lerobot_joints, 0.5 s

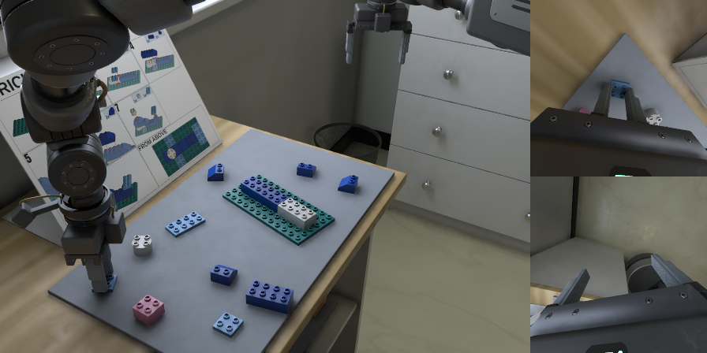R joints 35 -4 -3 67 -6 -102 46, 619 -204 125, 0 0 -100, -59 -81 0, 110. L joints 63 61 -112 75 -42 -2 -20, 407 556 27, 0 0 -100, 81 -58 0, 25. Torso joints 866. Base. Camera -245 713 637, 68 -47 -56, -57 -82 0
{"right_j1.pos": 35.0, "right_j2.pos": -3.6, "right_j3.pos": -2.8, "right_j4.pos": 66.7, "right_j5.pos": -6.3, "right_j6.pos": -102.1, "right_j7.pos": 46.3, "right_grip.pos": 100, "left_j1.pos": 62.7, "left_j2.pos": 61.1, "left_j3.pos": -111.9, "left_j4.pos": 75.0, "left_j5.pos": -42.2, "left_j6.pos": -1.6, "left_j7.pos": -19.6, "left_grip.pos": 22, "t1.pos": 866.4, "forward.pos": 0.0, "left.pos": 0.0, "turn_left.pos": 0.0}

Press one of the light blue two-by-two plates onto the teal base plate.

{"right_j1.pos": 35.1, "right_j2.pos": -3.6, "right_j3.pos": -2.6, "right_j4.pos": 66.7, "right_j5.pos": -6.3, "right_j6.pos": -102.2, "right_j7.pos": 46.3, "right_grip.pos": 100, "left_j1.pos": 67.6, "left_j2.pos": 63.0, "left_j3.pos": -112.9, "left_j4.pos": 86.1, "left_j5.pos": -46.6, "left_j6.pos": -7.2, "left_j7.pos": -7.2, "left_grip.pos": 0, "t1.pos": 865.5, "forward.pos": 0.0, "left.pos": 0.0, "turn_left.pos": 0.0}
